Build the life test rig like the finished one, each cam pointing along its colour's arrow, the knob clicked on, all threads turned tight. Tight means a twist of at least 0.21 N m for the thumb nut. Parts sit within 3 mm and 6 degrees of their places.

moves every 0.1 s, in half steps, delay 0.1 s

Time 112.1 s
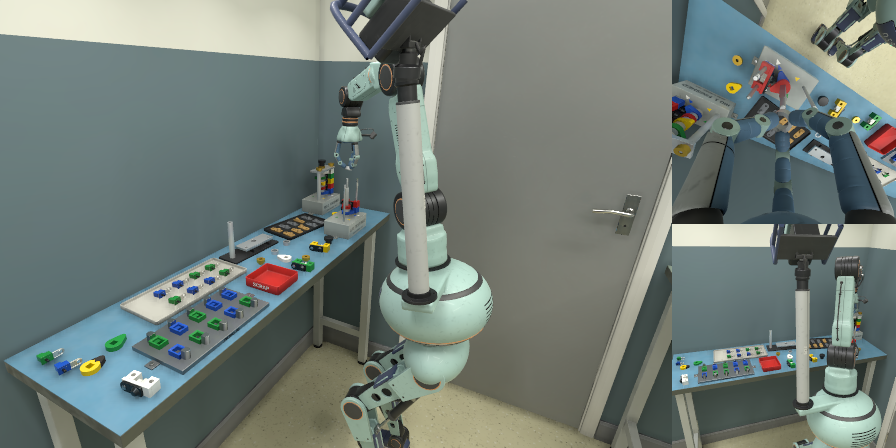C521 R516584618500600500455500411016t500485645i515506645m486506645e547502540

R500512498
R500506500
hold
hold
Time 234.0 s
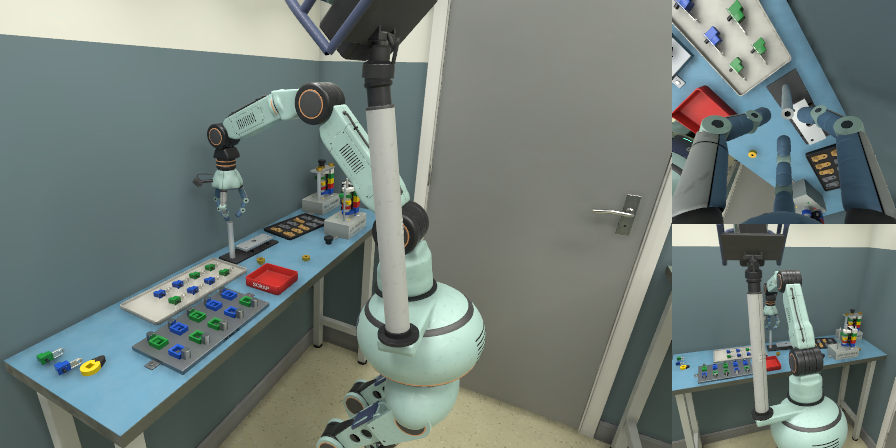C521 R419609544499600500505500600036t500474646i523513647m478513646e493519507

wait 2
R498506502
R496516504
R494528506500498500500
R496534504
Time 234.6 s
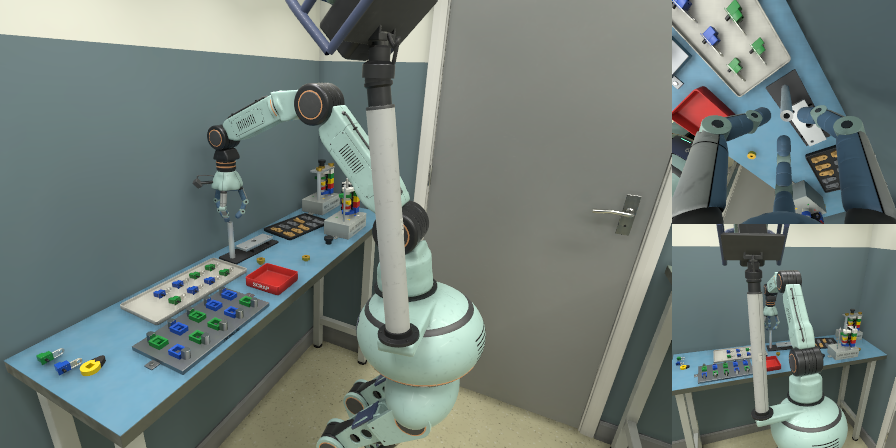C521 R419611545499600500504500600036t500474646i523513647m478513646e492520508

R498540502
R500540500
R500540500
R500540500
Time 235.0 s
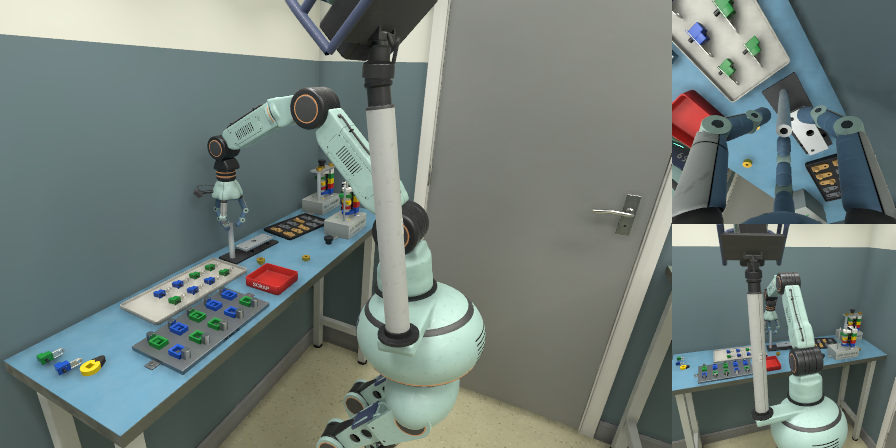C521 R418620545500600500504500600036t500474646i523513647m478513646e489523509

R500540500
R500536500t500505500i495497500m505498500
R500530500t500511500i489494500m510495500
R500520500t500511500i489494500m510494500
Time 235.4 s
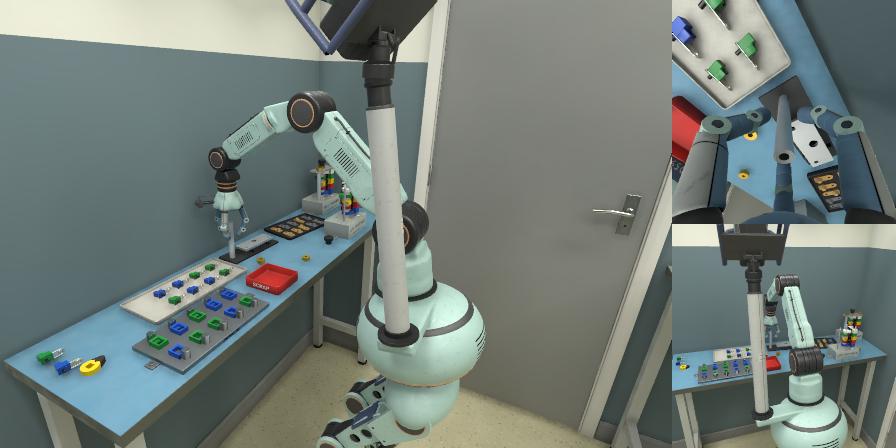C521 R418628545500600500504500600032t500476646i521512647m479512646e487526510

R500510500t500506500i495497499m505497500
Rt500505498i493496496m506496497
Rt500510495i487492492m513493492
Rt500515492i481489488m519489488
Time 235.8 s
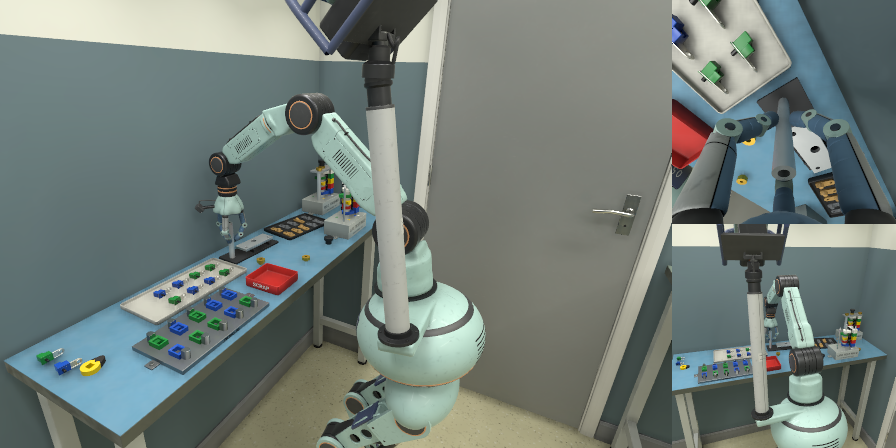C521 R418630545499600500504500600014t500485646i513508646m487508646e486526510

Rm519489488
hold
R500496500
R500486500
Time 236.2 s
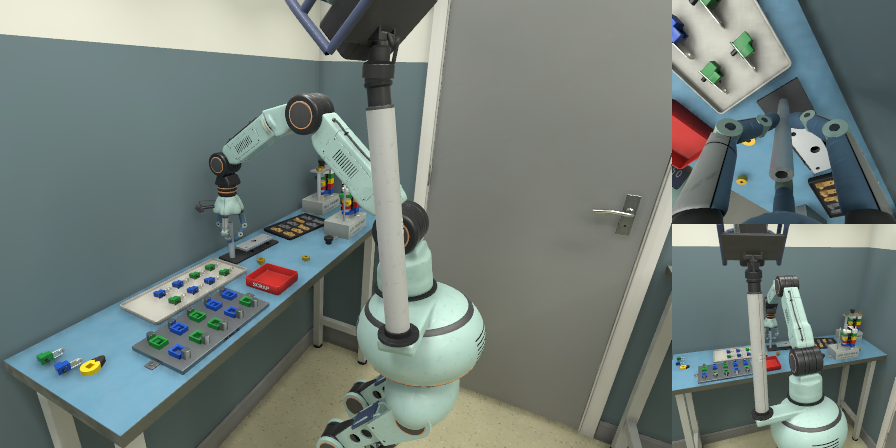C521 R418630545499600500504500600011t500486646i511507645m488507645e487526510

R500472500
R500458500
R504448502
R521442512
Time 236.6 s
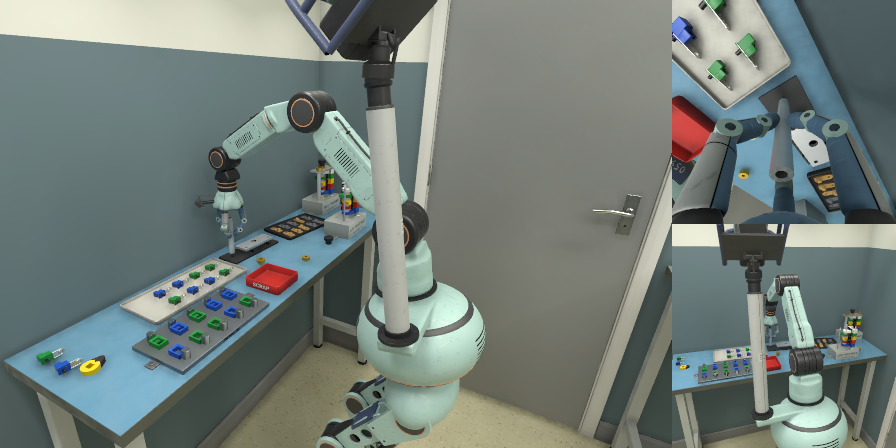C521 R418623545499600500504500600011t500486646i511507645m488507645e489523509

R542440527
R572436545
R593434557
R601436563500502498500
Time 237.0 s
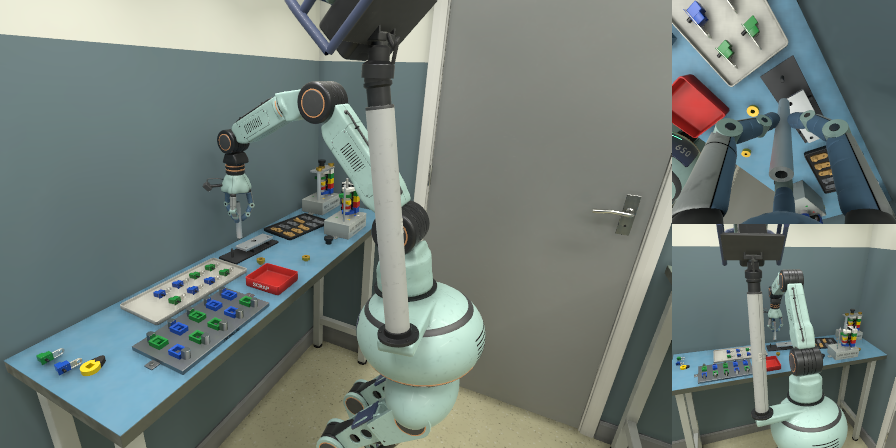C521 R430610552499600500504500600011t500486646i511507645m488507645e500515509

R605438564
R605442564
R607442566
R607444566
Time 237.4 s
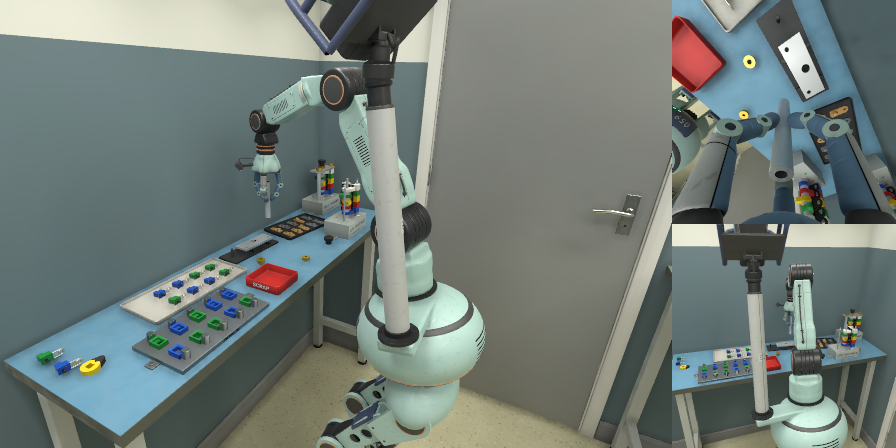C521 R452596566499600500504500600011t500486646i511507645m488507645e513508508

R607444566
R605446566t500515492i483491490m517489489
R607446568
R607446568
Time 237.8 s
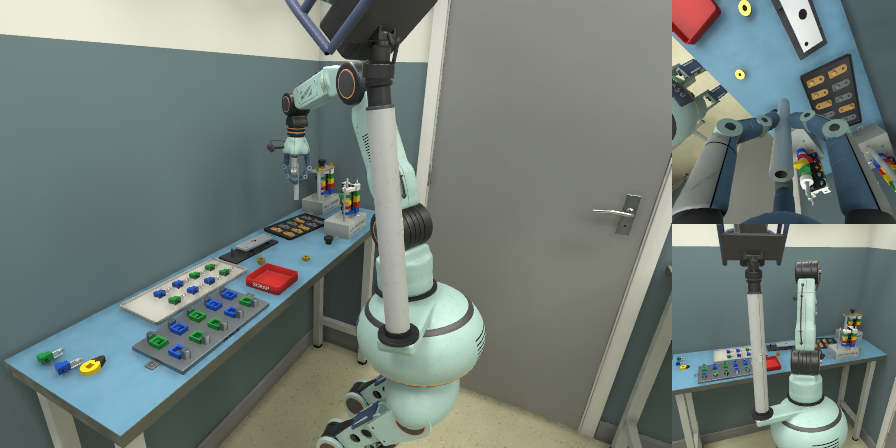C521 R476584581499600500504500600011t500486645i511507645m488507645e521506508

R609446568
R609448568
R605452566
R593462559
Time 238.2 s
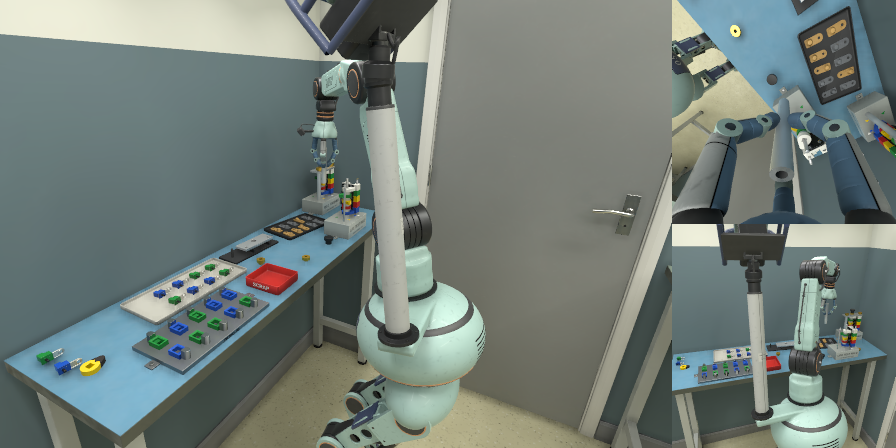C521 R499573595499600500504500600011t500486645i511507645m488507645e526506514

R576476547
R548498530
R521518514
R504522504
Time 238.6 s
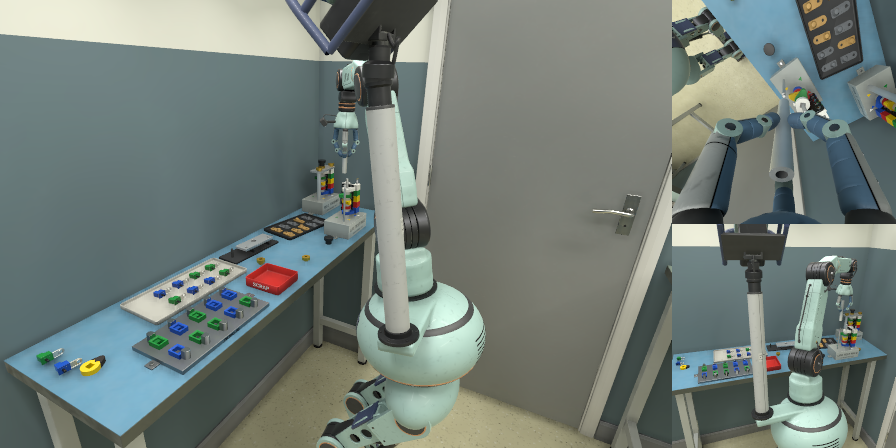C521 R513570604499600500504500600011t500486645i511507645m488507645e529508519

R500518500
R500512500
R500508500i484490491
hold
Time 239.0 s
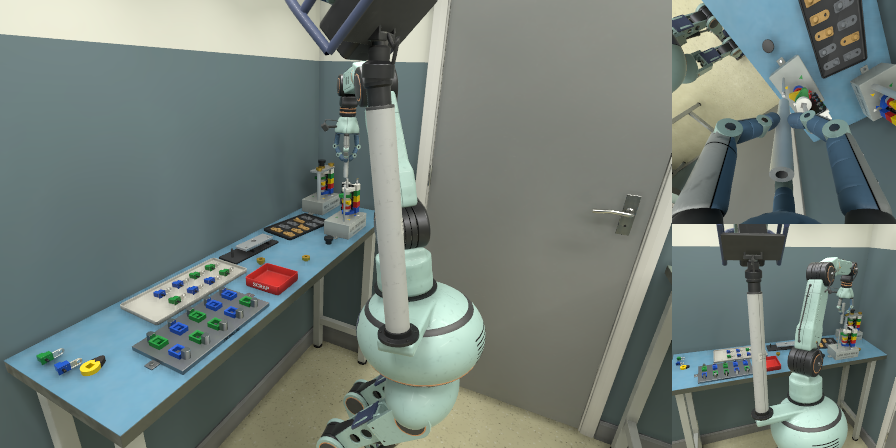C521 R513573604500600500504500600011t500486645i511507645m488507645e528508519

hold
hold
R500502500500502500500
R500506500
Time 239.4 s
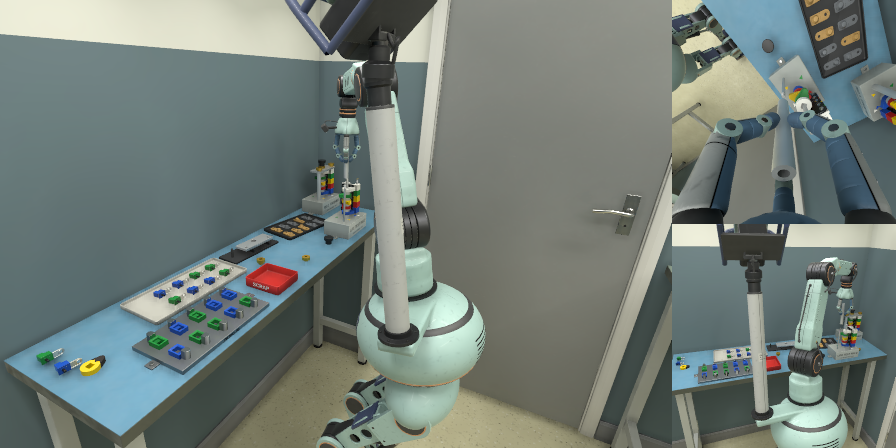C521 R513573604500600500505500600011t500486645i511506646m488507645e528508519

R500510500
R500512500498500500500
R500512500
R500510500498502502500
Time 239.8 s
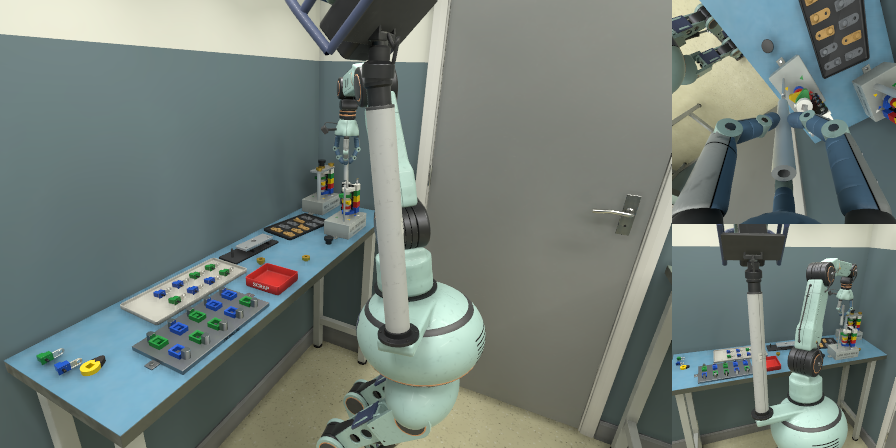C521 R513576604500600499505501600011t500486645i511506646m488507645e528508519

R500510498
R500512500
R498512500
R500510500
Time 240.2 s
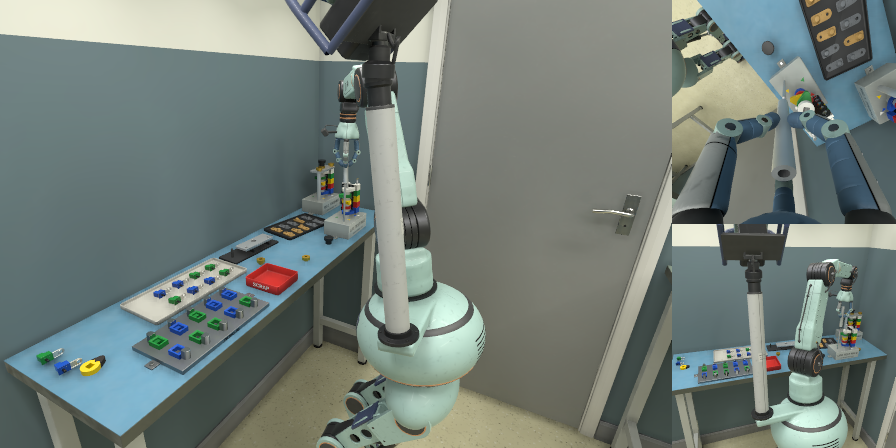C521 R513578604499600499506501600011t500486645i511506646m488507645e528508520

R500510500
R500510500
R500512500
R500508500
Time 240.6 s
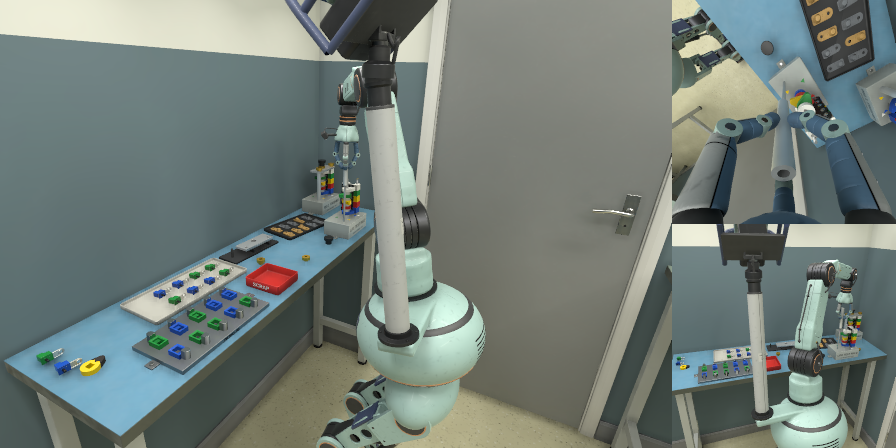C521 R513580604499600499506501600011t500486645i511506646m488507645e528508520

hold
hold
R500506500
R500516500
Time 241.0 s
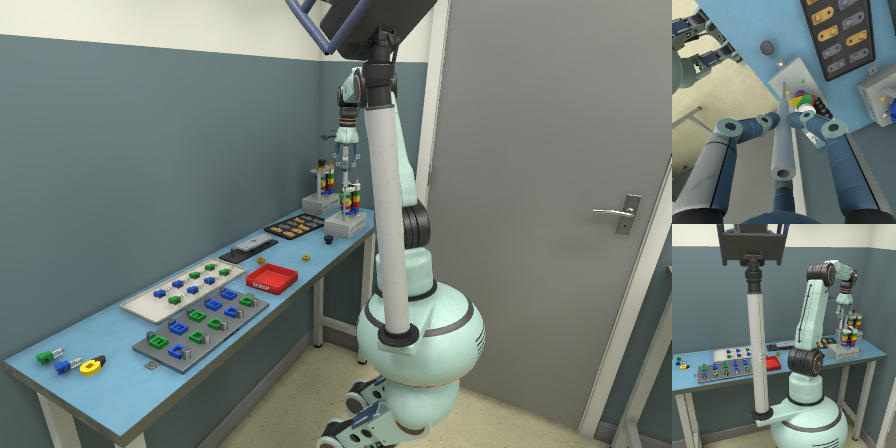C521 R513582604499600499506501600011t500486645i511506646m488507645e528509520

R500530500
R500542500m517488489
R500558498498500500500
R498572500i483495491m516487489
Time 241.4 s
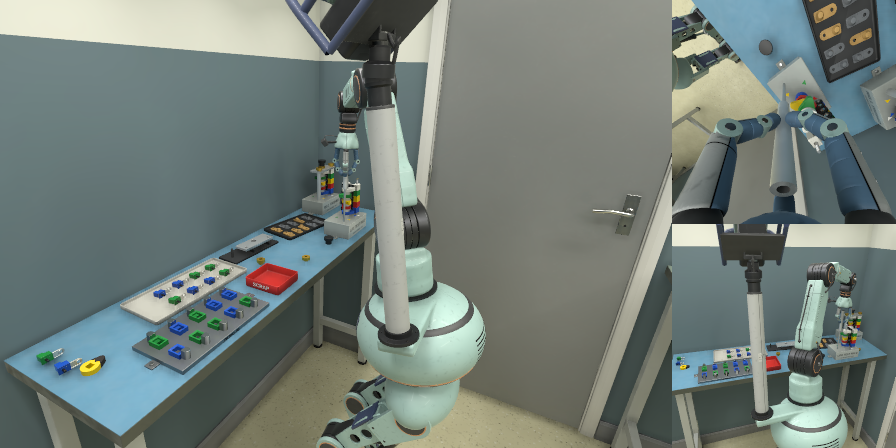C521 R513589604499600499506502600010t500487645i512502645m487508646e528509521

R498576502i483499492m517486489
R500566500
R500564498
R500564500
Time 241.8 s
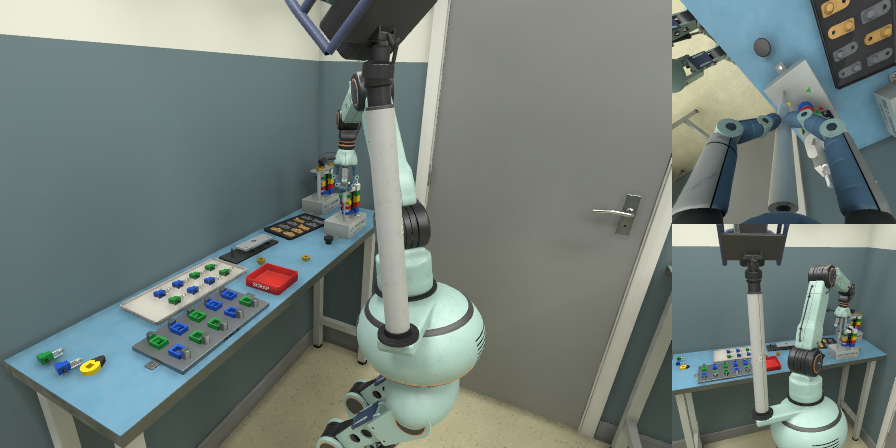C521 R513605604499600498506502600010t500488645i511503645m486508646e526512525

R502556500i483499492m518486488
R502548500
R502536500
R500520500
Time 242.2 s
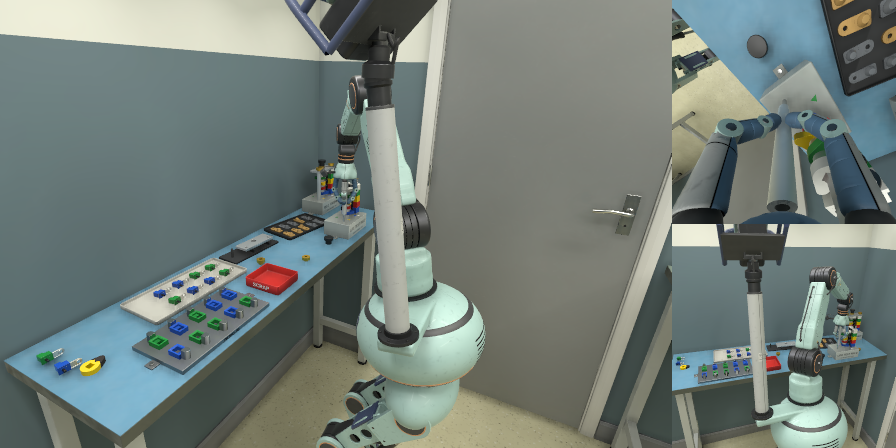C521 R513615604499600498506502600011t500488645i510504645m485507646e525514529

R502508500
hold
R502500500t499513493i483499492m520487487
hold
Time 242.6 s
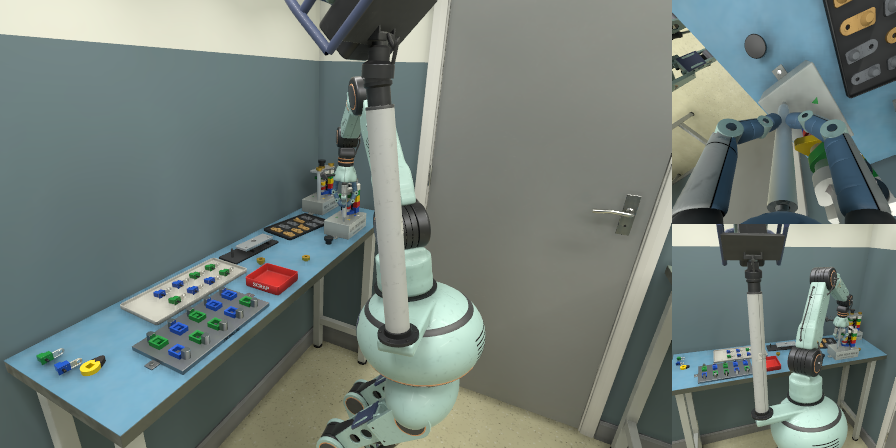C521 R513617604499600498506502600011t500488645i510505645m485507646e525514529

Rt499510495i487499494m516490491
Rt500503498i496499498m506496497
Rt500499500i501500500m499500500
R502496500t500497500i503501500m497501500
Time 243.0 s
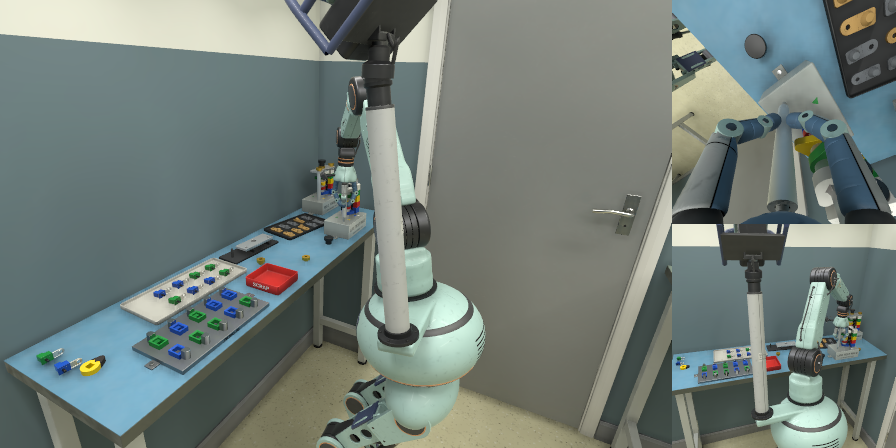C521 R513617604499600498506502600013t500487645i511505646m484507647e525514529

Rt500496500i503502500m497502500
R500494500
R500492500t500499500m499501500
R500484500t500499500i503502500
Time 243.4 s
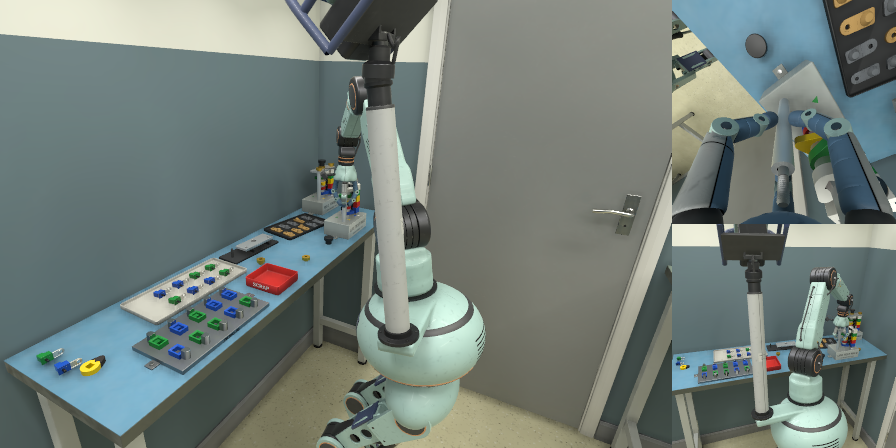C521 R513615604499600498506502600019t500483645i514507646m482509647e526514528

R500472500t500498501i503503501m500501500
R500450502t500497501
R500428502t500492501i507505501m496504500
R500418500t500481501i516510500m485509500
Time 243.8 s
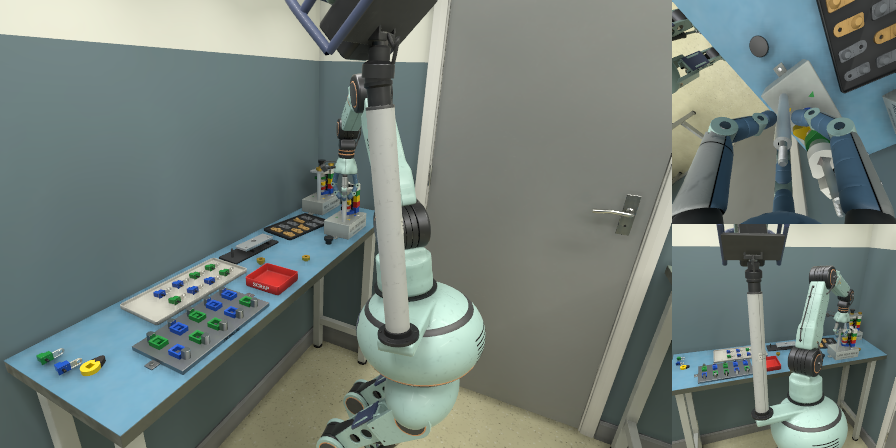C521 R513605604499600498506502600025t500480646i517510647m481510647e527512525

R500416500t500475501i522513500m479513500
R496422498500498500500t500480500
R488432497500494500500
R469462490500492500500
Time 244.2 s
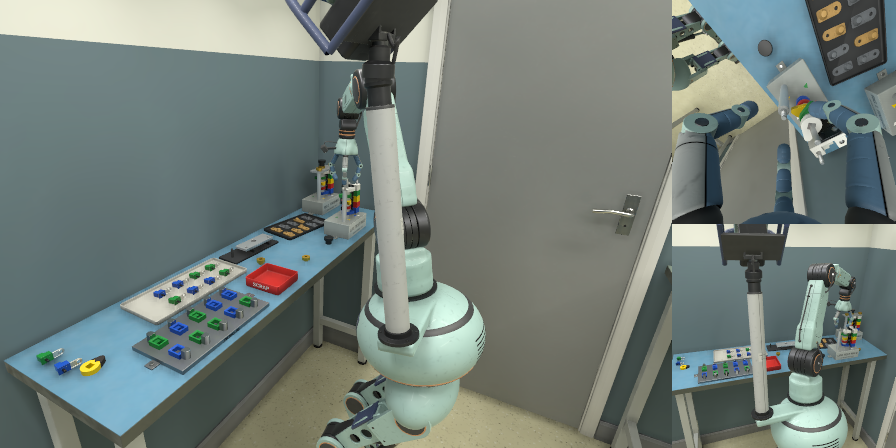C521 R512588603499600498504502600072t500456647i538522647m462522647e527509521

R451500484500490500500
R426528475500486500500
R407546469500480500500
R393556464502478500500
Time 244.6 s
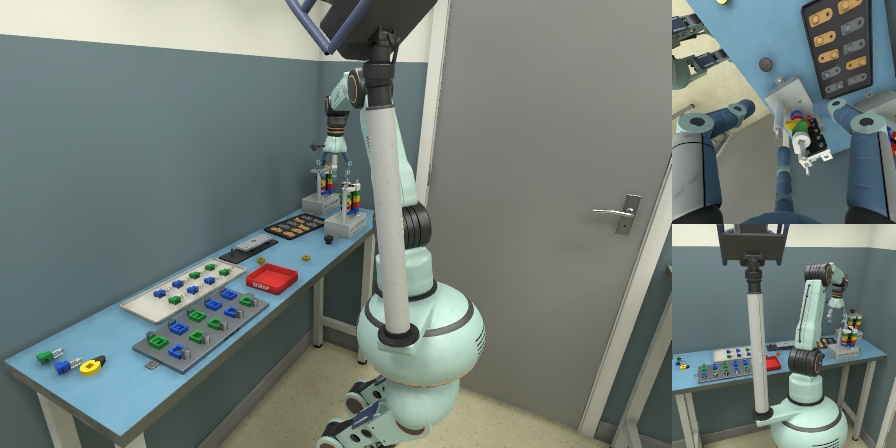C521 R497592598499600498493502600075t500455646i539523647m460523647e523509519

R391558462502478500500
R387560460500478502500
R387560460500476502500
R389558462500476502500
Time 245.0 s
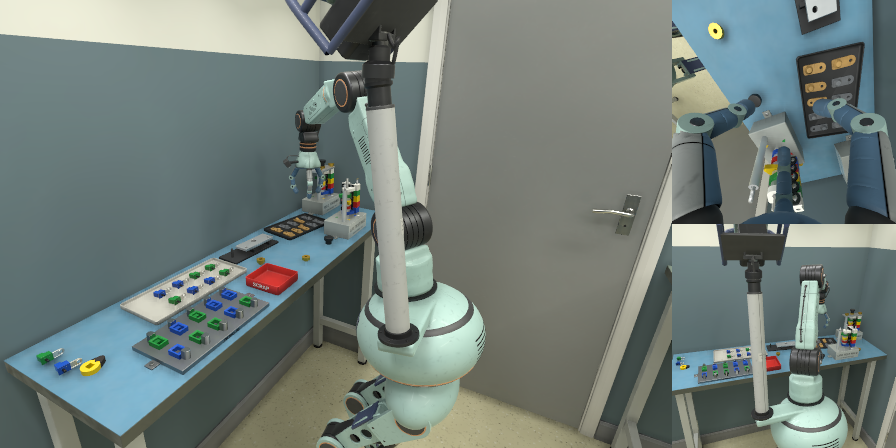C521 R473605590500600499477501597075t500455646i539523647m460523647e514513520

R387560460500478500500
R389560460502478500500
R393558464502478502500
R409556469500480502500
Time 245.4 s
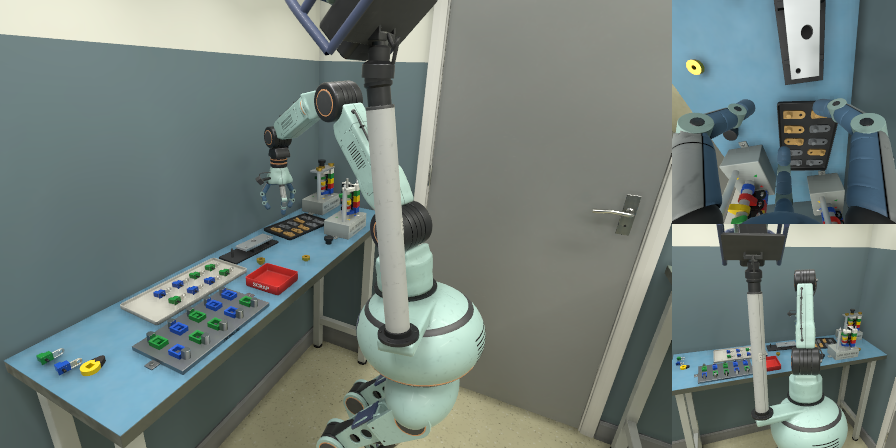C521 R449618582501600500461500592075t500455646i539523647m460523647e501521522

R430554475500484502500
R463548487500488502500
R488542495500492502500
R500528502
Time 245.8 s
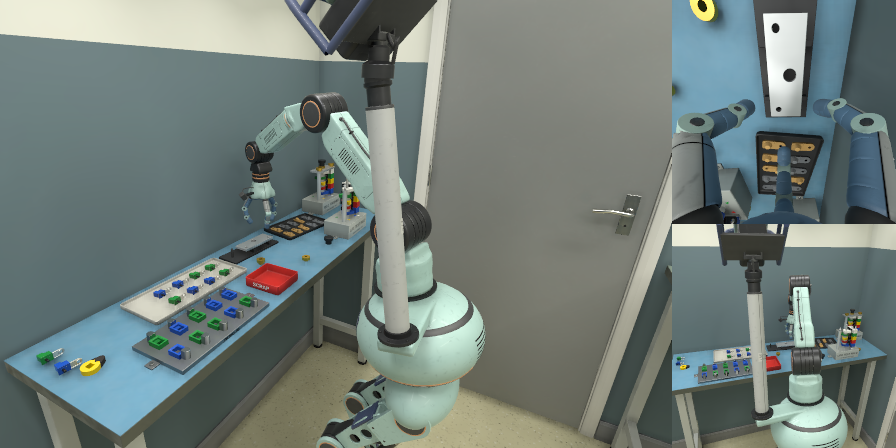C521 R439628578500600500452500588075t500455646i539523647m460523647e495527524

R502520502
R500512500
R500506500
hold
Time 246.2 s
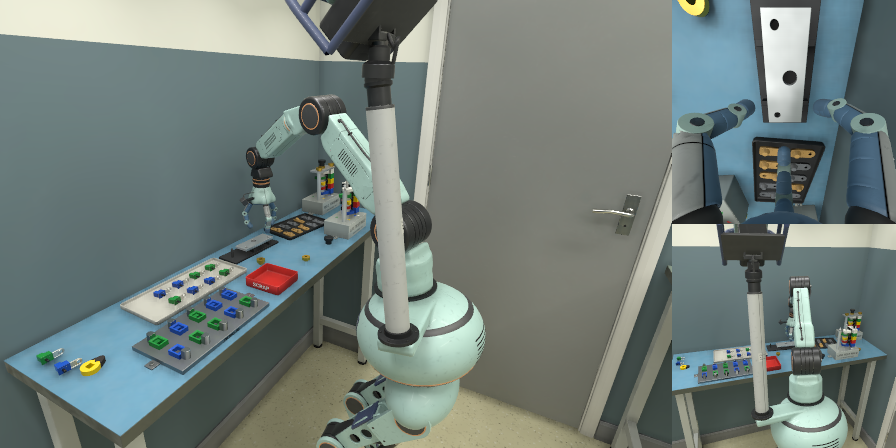C521 R439631578500600500452500588075t500455646i539523647m460523647e494528525

hold
hold
R500506498
R498512498
R496522498
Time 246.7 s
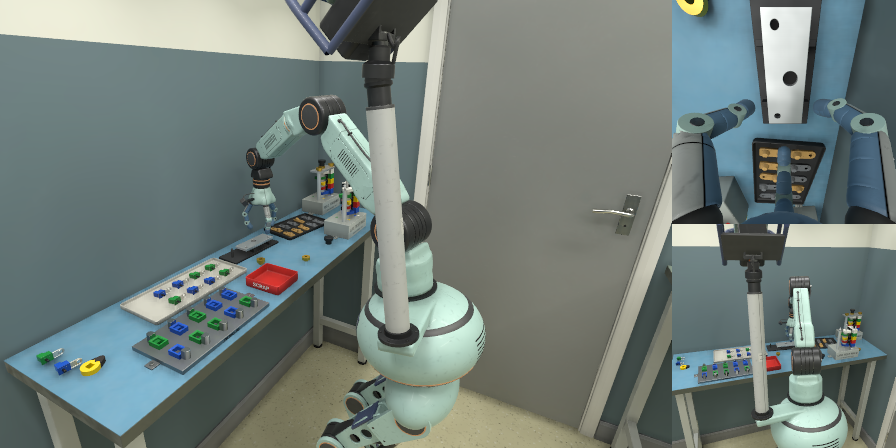C521 R439633578500600500452500588075t500455646i539523647m460523647e494528525

R496532498
R498536498
R498532498t500506500i495497500m505497500
R498524498t500512500i490494500m510494500
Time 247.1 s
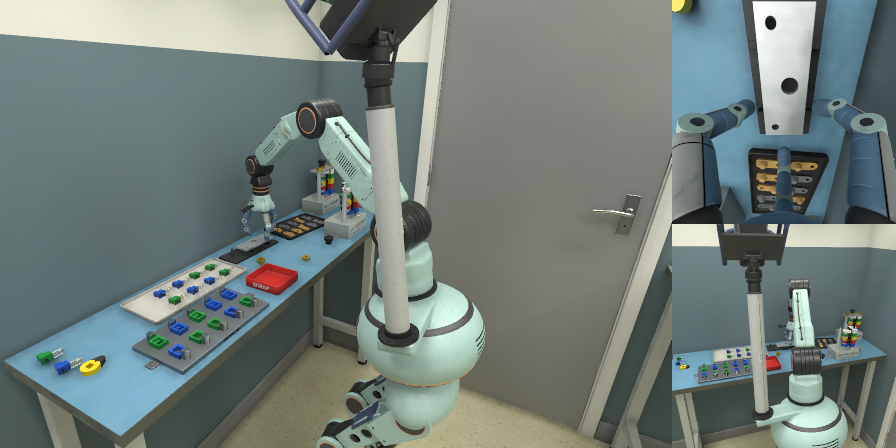C521 R438640578500600500452500588074t500456646i539522647m461523647e491531526

R500516500t500512500i490494500m510494500
Rt500502500i497499500m503498500
Rt500505498i492495497m508496497
Rt500512496i484489494m514492495
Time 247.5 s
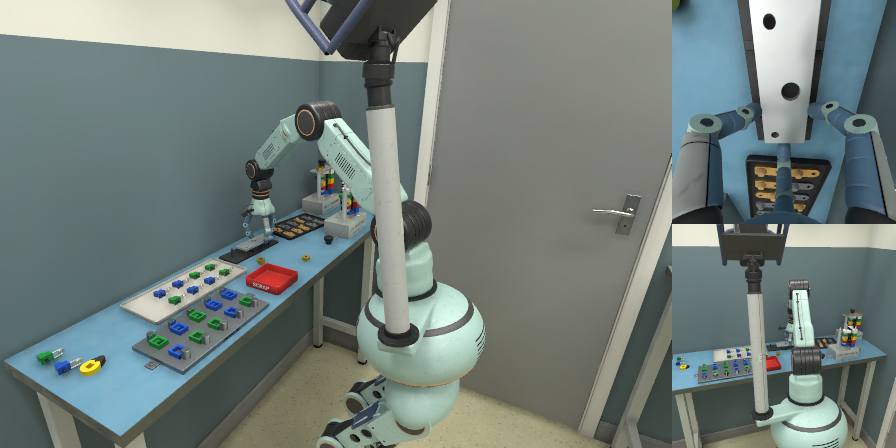C521 R438642578500600500452500588058t500463646i533520647m468518647e491532527

Rt500516495i479487492m519489493
Ri481487493m517490494
hold
R500498500t500515495i483486493m513493495
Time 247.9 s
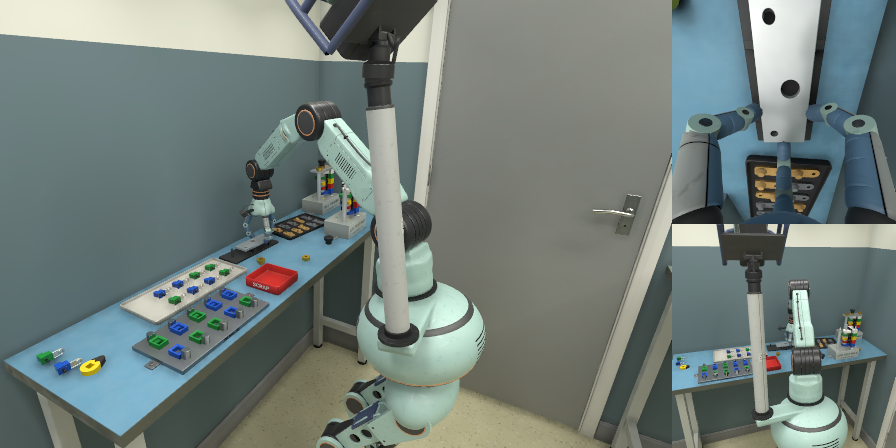C521 R438642578500600500452500588053t500464646i530519646m472516645e491532527

R500488500
R500472500i484485493
R504446504
R515424509t500516496i481487493m513492495
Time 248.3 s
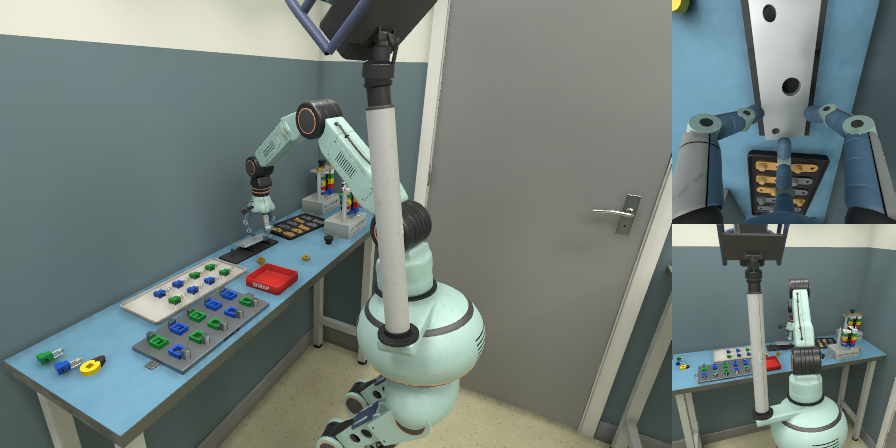C521 R439636578500600500452500588047t500466645i529518646m477514644e493530525

R538406521500498500500
R559400536
R580402548500498500500
R592414555t500510497i487489494m508495497
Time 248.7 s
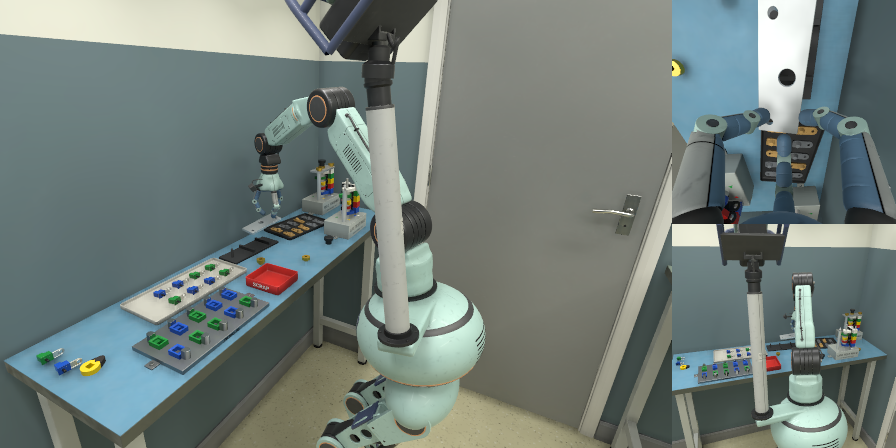C521 R450615585499600501451499587018t500480642i513509641m487507640e503520523

R603428561498498498500t500488505i515508506m485509507
R601442559498496498500
R565466537500498498500
R521488512t500495501i507504502
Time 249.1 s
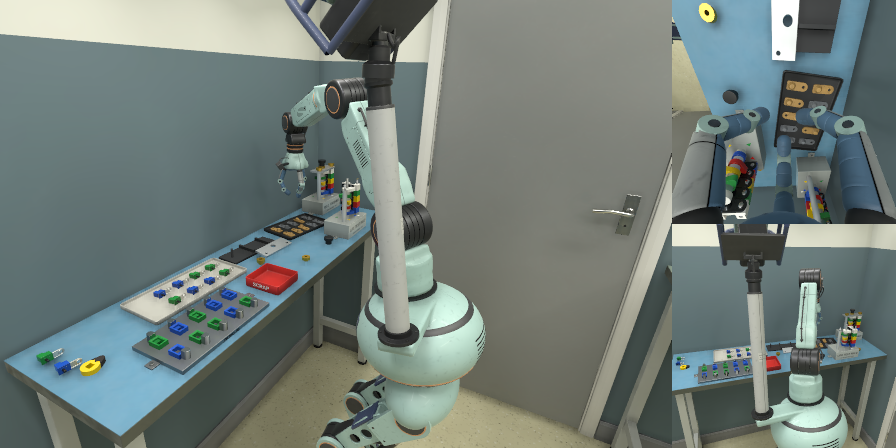C521 R470602596499600500449500586044t500469647i525515646m475515646e512516524

hold
R498500500500500500500t500498500i502501500m498501500
R498504496500498502500t500487500i512507500m488507500
R493512486500496502500t500479500i518510500m482510500
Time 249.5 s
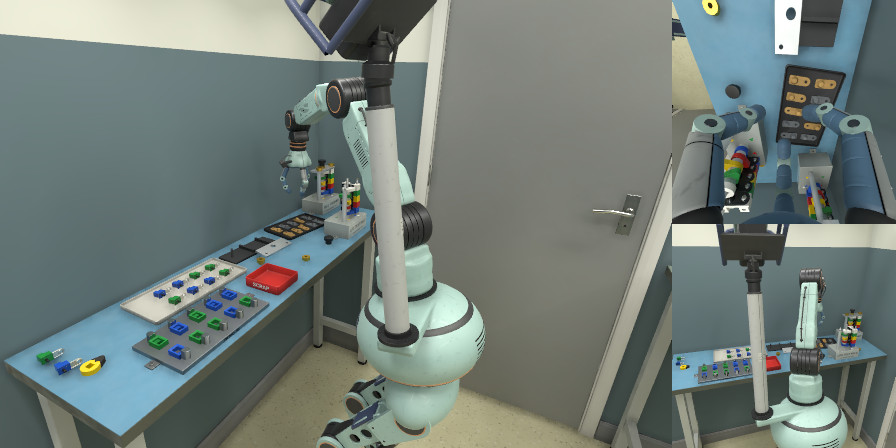C521 R470602596499600500449500586053t500465647i530517647m471517647e512516524

R480526473502490502500t500482500i516509500
R469540458502482502500
R458554443504476504500
R451564431506472506500
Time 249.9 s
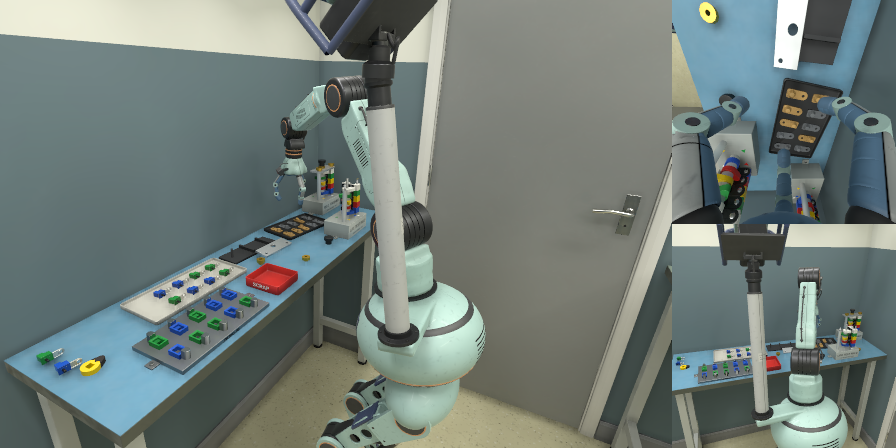C521 R463611588497600502439497579088t500448647i545526647m455526647e510515520

R444572424506468506500m499501500
R444576424504468506500
R453572433504470506500
R464562449504476506500
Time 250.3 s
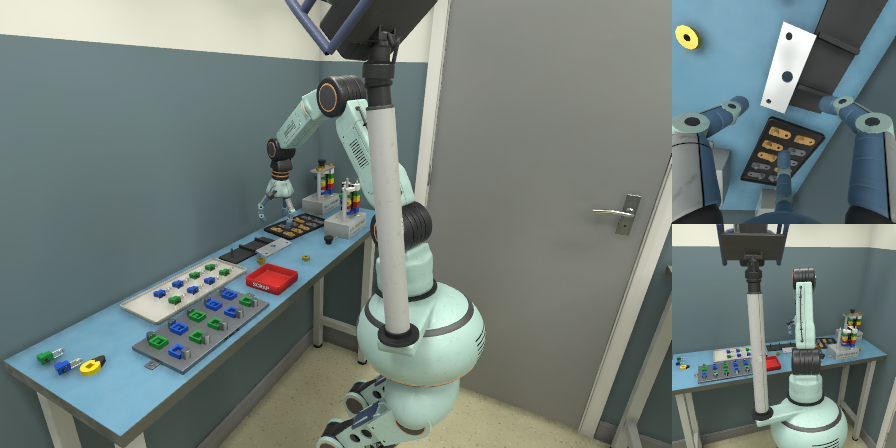C521 R452626572493600505423491563089t500447647i545526647m455526647e505515516

R478550468504482504500
R489538487502488502500
R498528496500492502500
R500518500
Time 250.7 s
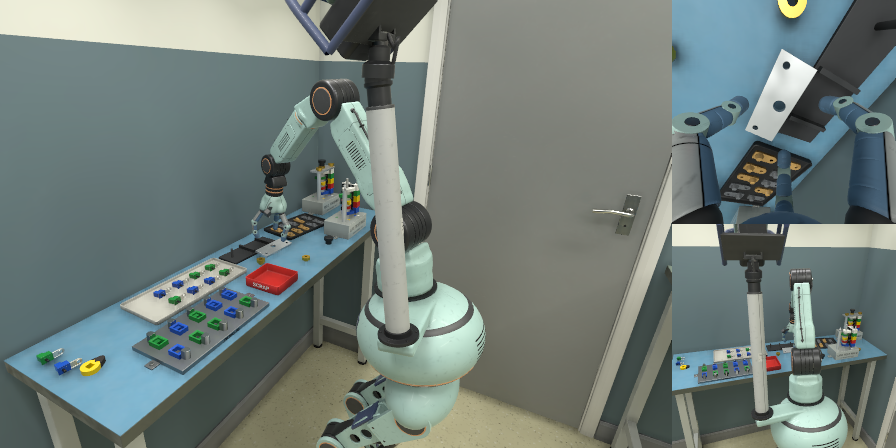C521 R449635568490599506417489554089t500447647i545526647m455526647e502518517

R500510500
R500506500
R500504500
hold
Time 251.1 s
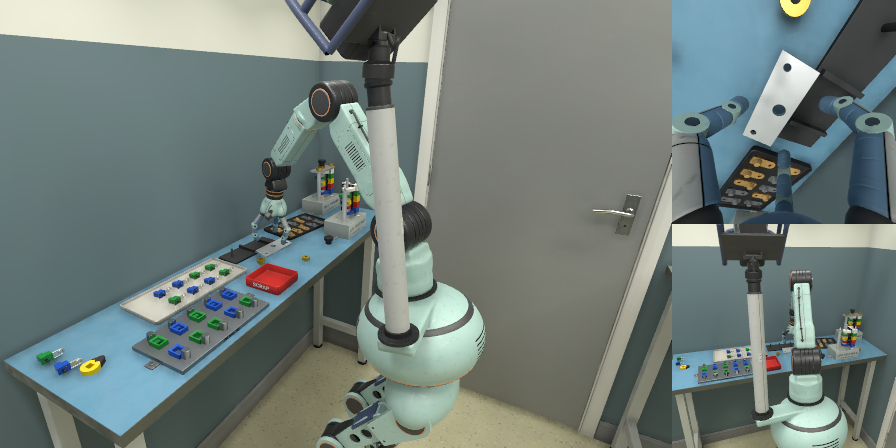C521 R449637568490599506417488554089t500447647i545526647m455526647e501518517

hold
R500506500500498500500
R500514502
R500520502500498498500
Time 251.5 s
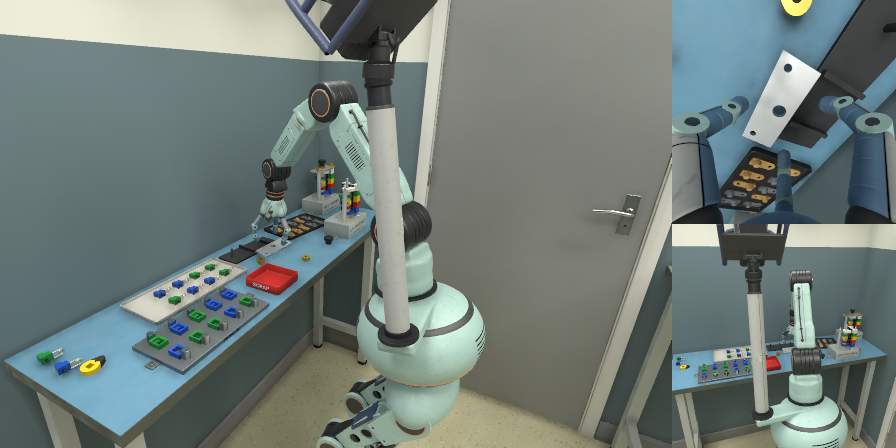C521 R449639568490599506416488553089t500447647i545526647m455526647e501519518

R498524502500496498500
R498522502
R500516502
R500508500
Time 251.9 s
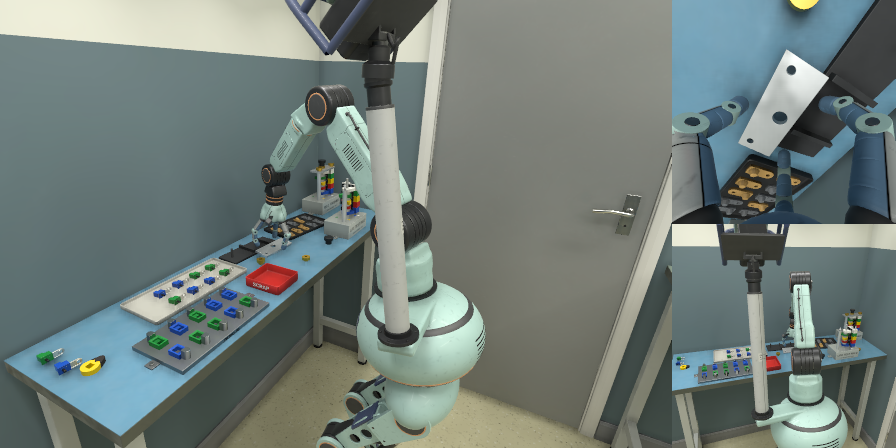C521 R449643569491599506415489552089t500447647i545526647m455526647e499521520

hold
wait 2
R500502500
R500504500
R500506500
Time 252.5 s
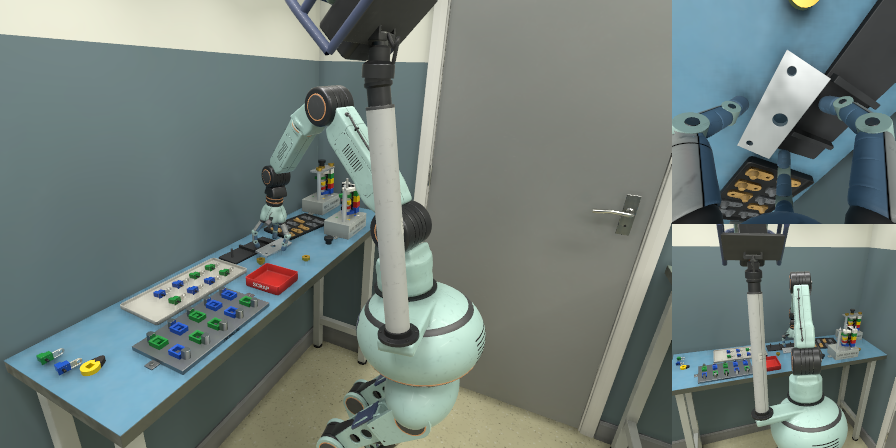C521 R449644568491599506415489552089t500447647i545526647m455526647e498522520

R500508500
R500508500
R500506500
R500506500
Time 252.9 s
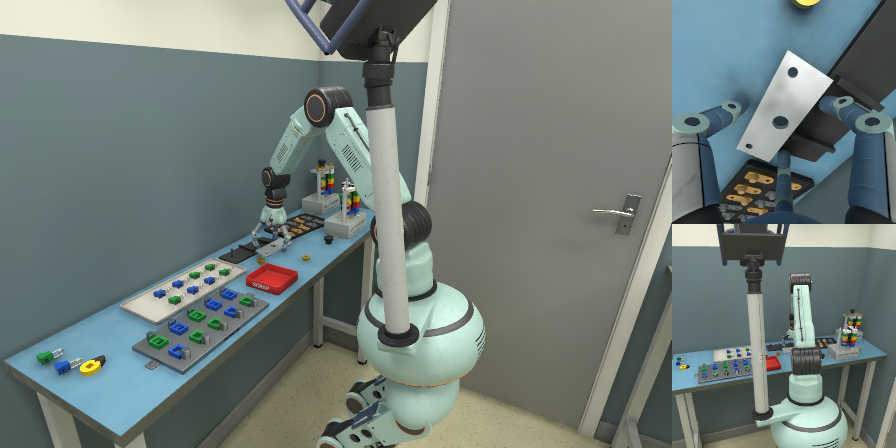C521 R448645568491599506415489552089t500447647i545526647m455526647e498522521

R500500500
hold
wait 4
R500502500
R500504500502502500500t500506500i495497500m505497500
